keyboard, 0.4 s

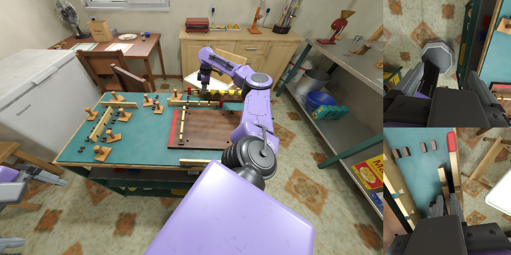R 80 500 701, 0 100 0, 4 0 100, 15. L -320 312 33, 0 100 0, 16 0 99, 94. Base. Head -52 52. Camera 563, 0 78 62, 100 0 0

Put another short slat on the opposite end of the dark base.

R> f10
